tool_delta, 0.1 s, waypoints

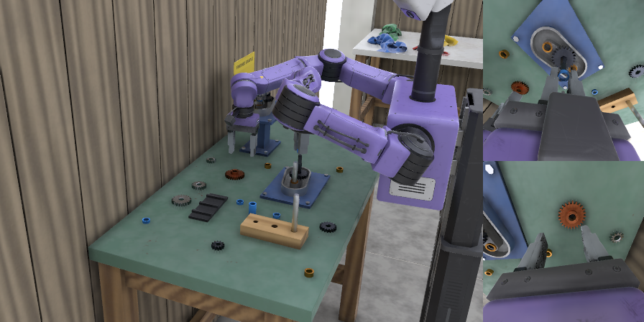R 18 714 1637, 0 100 0, -96 0 29, 61. L 196 669 1559, 0 100 0, 32 0 -95, 21. Base. Camera 807, 1 42 91, 100 -2 0

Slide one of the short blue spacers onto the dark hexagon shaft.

R500500500500500499500 L501500519500500500496
